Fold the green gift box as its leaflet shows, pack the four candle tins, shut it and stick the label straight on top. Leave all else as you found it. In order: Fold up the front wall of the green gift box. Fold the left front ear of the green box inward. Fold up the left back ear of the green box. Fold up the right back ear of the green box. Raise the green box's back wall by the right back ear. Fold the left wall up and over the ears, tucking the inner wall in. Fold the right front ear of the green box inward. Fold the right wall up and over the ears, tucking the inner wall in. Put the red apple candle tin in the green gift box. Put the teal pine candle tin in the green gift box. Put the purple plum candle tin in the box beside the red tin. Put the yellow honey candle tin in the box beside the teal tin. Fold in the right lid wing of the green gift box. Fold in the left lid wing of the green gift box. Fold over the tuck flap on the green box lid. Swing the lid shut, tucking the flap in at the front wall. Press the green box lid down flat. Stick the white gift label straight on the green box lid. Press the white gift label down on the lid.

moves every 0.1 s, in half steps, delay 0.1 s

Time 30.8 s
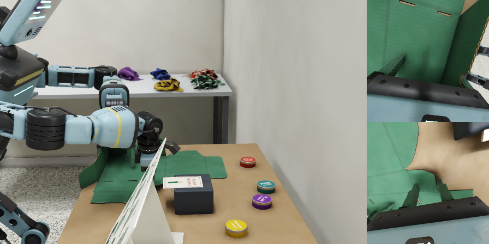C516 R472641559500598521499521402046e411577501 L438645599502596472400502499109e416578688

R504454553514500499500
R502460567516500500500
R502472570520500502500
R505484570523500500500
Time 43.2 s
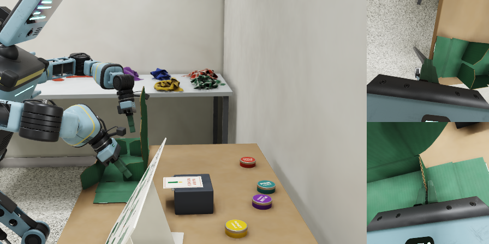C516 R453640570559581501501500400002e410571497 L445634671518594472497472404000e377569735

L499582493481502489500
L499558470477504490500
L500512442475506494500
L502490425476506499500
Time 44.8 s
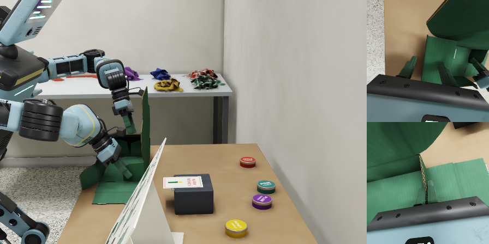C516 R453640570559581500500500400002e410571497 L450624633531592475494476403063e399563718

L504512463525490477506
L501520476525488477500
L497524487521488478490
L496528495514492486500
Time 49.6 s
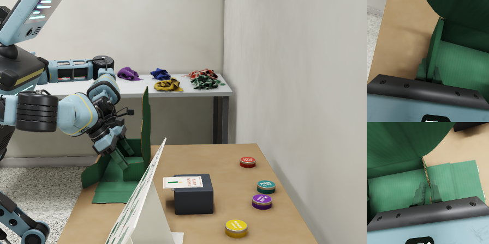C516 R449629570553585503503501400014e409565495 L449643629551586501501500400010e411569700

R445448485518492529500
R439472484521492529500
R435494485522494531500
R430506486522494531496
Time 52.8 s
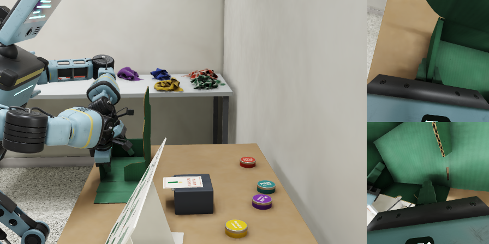C516 R433639582499588547502547412000e403574487 L449643629552586501502500400009e412568700

R524438486
R529422479
R530422471497500500515
R530446451487500500500e491462489
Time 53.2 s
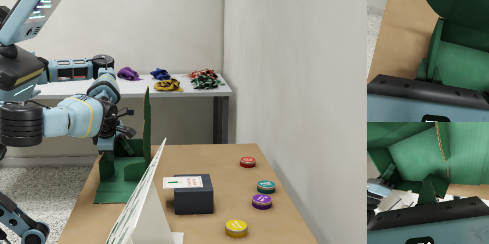C516 R437626579499588547502547412000e402569485 L449643629552586501502500400009e412568700

R529476431474498500523e496460498
R530492422467500501500
R530496422467500501514
R527510418470500501500
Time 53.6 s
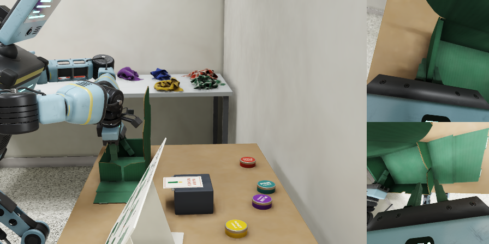C516 R443620564499596529502529404037e400561484 L449643629552586501502500400009e412568700

R524524412473500498500
R518544417482500499500e485506481
R510558426490500500500e481518477
R505568432e475524471
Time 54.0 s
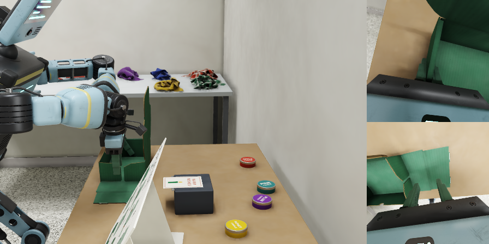C516 R447626546500599513502513401043e398561481 L449643629552586501502500400009e412568700

R504566441500500500503
R503544465500500500500
hold
hold
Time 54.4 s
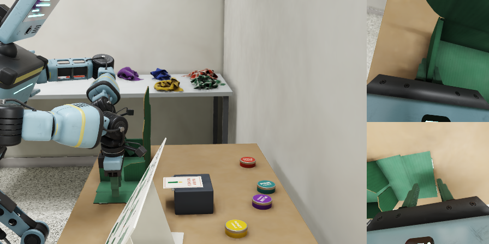C516 R448637536499599512502512401046e394566476 L449643629552586501502500400009e412568700

hold
R503500500
hold
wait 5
R502524499500504500500
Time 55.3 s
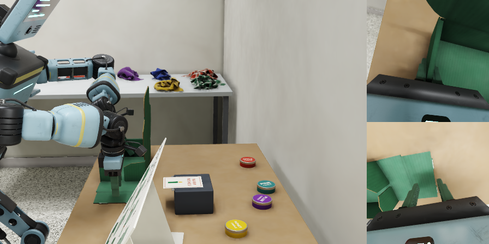C516 R448637536500599512502512401046e394565476 L449643629552586501502500400009e412568699

R502546496500508500500
R502546496
R504530502
R503516510
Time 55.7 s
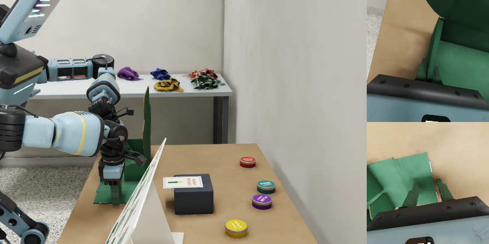C516 R448644535500599512499512401046e394569476 L449643629552586501502500400009e412568700

R502508519
R501508524
R503504526
R502492522503500500497
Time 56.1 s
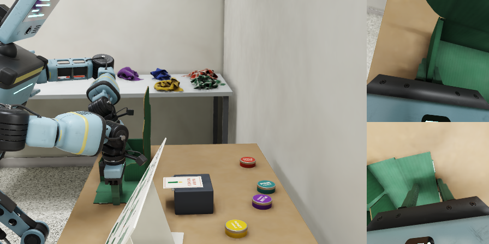C516 R448644538500599511499511401047e396569478 L449643629552586501502500400009e412568699

R502476519
R501464524e500480500
R501460530e502478503
R500462536
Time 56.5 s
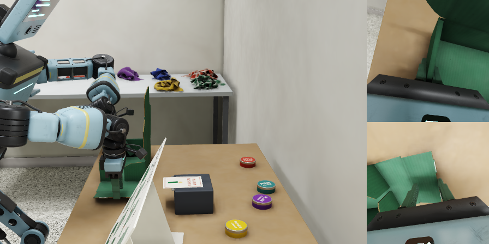C516 R448639539501600509498509400048e396567479 L449643629552586501502500400009e412568700

R500468541507498502507
R502474547
R502482547
R501496537507500499500
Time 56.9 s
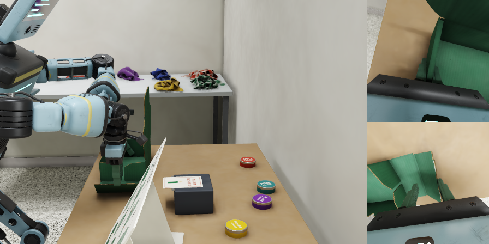C516 R448631544500600509499509400048e398563481 L449643629552586501502500400009e412568700

R501508517507500499490
R501514489511498494500
R499514467514498492473
R501512453514500489500
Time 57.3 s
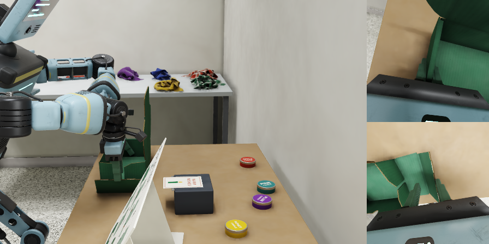C516 R448630544503599512499512401032e398563481 L449643629552586501502500400009e412568699

R500508449513500487475
R500514436518498484500e432510444
R501520428521496481500
R500514452513498487500
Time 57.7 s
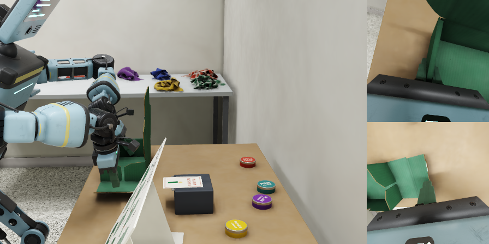C516 R448632532513596524502524403000e386565469 L449643629552586501502500400009e412568700

R502504483
hold
hold
R502542503511498494500
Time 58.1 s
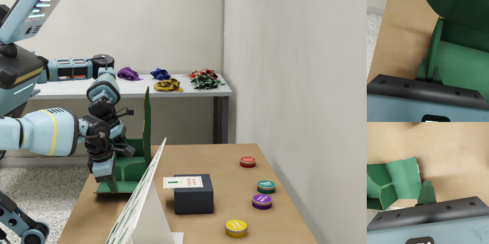C516 R448633527517595527504527404000e379567465 L449643629552586501502500400009e412568700

R506576511520494489500
R503560533524494491500
R504518560525494493500
R501496576523494497500
